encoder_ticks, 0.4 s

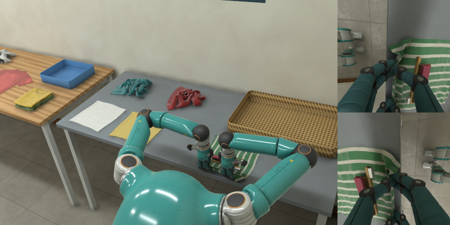R joints 122 58 -76 127 89 -87 -84, 423 -72 27, 18 0 -98, -98 -1 -18, 0, tips 0 -4 145, 12 2 147, -12 3 147. L joints 116 50 -68 124 -94 95 99, 423 44 27, 18 0 -98, 98 1 18, 0, tips 0 4 145, 12 -5 147, -12 -3 147. Torso joints 335. Base. Camera -627 -489 1153, 68 47 -56, 50 -86 -10
3438,2709,1180,3498,3063,1057,1095,0,0,-4,145,12,2,147,-12,3,147,3365,2622,1277,3457,981,3132,3180,0,0,4,145,12,-5,147,-12,-3,147,335,0,0,2048

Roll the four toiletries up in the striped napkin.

3473,2723,1189,3465,3118,1052,1060,0,0,21,130,12,-17,136,-12,-18,135,3401,2631,1290,3431,1028,3142,3157,0,0,-21,130,12,16,136,-12,18,135,331,0,0,2048
